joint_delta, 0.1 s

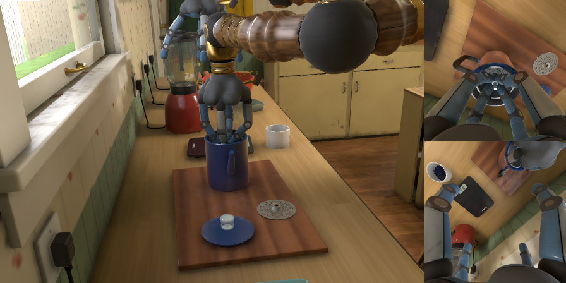R joints 52 88 -73 104 91 -98 50, 702 -259 333, 11 12 -99, 99 1 11, 195, tips 0 -110 179, 109 0 179, 0 109 179, -109 0 179. L joints 19 82 -92 95 82 -89 62, 658 -45 138, 0 0 -100, -97 25 0, 9, tips 0 14 177, 15 0 178, 0 -15 178, -14 0 178. Torso joints 431. Camera 733 933 504, -4 -94 -35, -100 6 -6

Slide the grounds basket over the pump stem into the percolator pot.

L501500492501498509501491t500494497i491501495m499509495r509500495
